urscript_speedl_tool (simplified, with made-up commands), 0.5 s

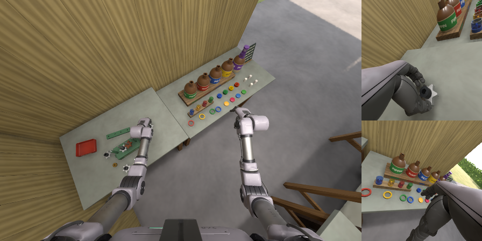R 350 734 299, 0 100 0, 0 0 100, 96, tips 15 -12 123, 26 105 124, 5 106 125, -16 106 122, -40 102 103. L -252 915 307, 0 100 0, -2 0 -100, 46, tips 15 -17 125, 23 -77 125, 5 -77 125, -13 -74 122, -34 -77 110. Base. Camera 954, 0 93 36, 100 0 0

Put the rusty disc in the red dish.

right: speedl(in_tool([0.000, 0.000, 0.000, 0.00, 0.00, 0.00]), a=5)
right: rq_move(0)
right: set_thumb([0.000, 0.000, 0.000])
right: set_index([0.000, 0.000, 0.000])
right: set_middle([0.000, 0.000, 0.000])
right: set_ring([0.000, 0.000, 0.000])
right: set_little([0.000, 0.000, 0.000])
left: speedl(in_tool([-0.060, 0.071, -0.157, 0.01, 0.00, -0.29]), a=5)
left: rq_move(119)
left: set_thumb([0.000, 0.000, 0.000])
left: set_index([0.000, 0.000, 0.000])
left: set_middle([0.000, 0.000, 0.000])
left: set_ring([0.000, -0.004, 0.000])
left: set_little([0.000, 0.000, 0.000])
set_base([0.000, 0.000, 0.000])
